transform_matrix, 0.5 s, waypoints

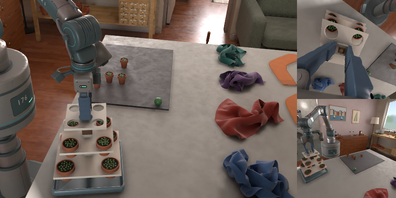R 588 -257 1086, -3 4 -100, -39 92 5, 29. Base. Camera 960 -966 1679, -21 79 -57, 96 29 5
matrix: -0.918 -0.395 -0.030 0.588 -0.396 0.917 0.044 -0.257 0.010 0.053 -0.999 1.086; gripper: 0.029
base: 0.000 0.000 0.000

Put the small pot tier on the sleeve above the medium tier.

matrix: -0.915 -0.402 -0.032 0.588 -0.403 0.914 0.044 -0.257 0.011 0.054 -0.998 1.084; gripper: 0.044
